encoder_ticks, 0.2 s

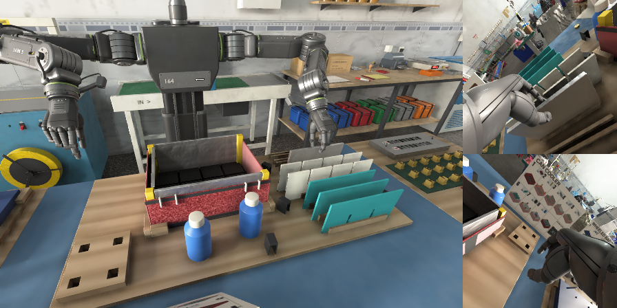R joints 112 75 -112 122 65 -63 55, 494 -295 207, 0 0 -100, 100 -1 0, 21, tips 12 16 104, 13 63 105, 5 37 62, -8 34 55, -18 33 50. L joints 100 77 -114 113 54 -47 54, 518 351 130, 4 0 -100, -100 -3 -4, 13, tips 13 -21 105, 12 -57 105, 5 -37 62, -8 -34 55, -18 -34 49. Torso joints 731. Base. Camera 1034 -86 482, -82 25 -52, 28 96 1
3321,2896,776,3441,2784,1335,2677,21,12,16,104,13,63,105,5,37,62,-8,34,55,-18,33,50,3189,2924,746,3333,2668,1511,2663,13,13,-21,105,12,-57,105,5,-37,62,-8,-34,55,-18,-34,49,731,0,0,2048

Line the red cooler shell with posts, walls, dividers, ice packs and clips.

3321,2896,776,3442,2784,1335,2677,21,12,16,104,13,63,105,5,37,61,-8,34,55,-17,33,49,3189,2924,746,3333,2668,1511,2663,10,12,-25,105,13,-55,105,5,-37,62,-9,-34,55,-18,-33,50,731,0,0,2048
